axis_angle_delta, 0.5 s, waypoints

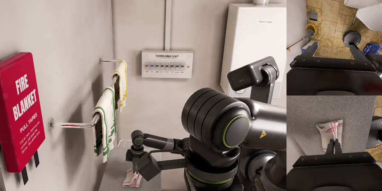R 490 -375 836, 6 2 -100, -98 20 -5, 5. L 395 563 1434, 0 0 -100, 0 -100 0, 110. Camera 498 871 1805, -4 -92 -38, -100 4 0

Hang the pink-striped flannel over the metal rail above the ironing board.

right position: 0.6 1.3 18.7; rotation: -0.06 -0.99 0.13 20.0; gripper: 0.0
left position: 0.0 0.0 0.0; rotation: 0.30 -0.95 0.08 0.1
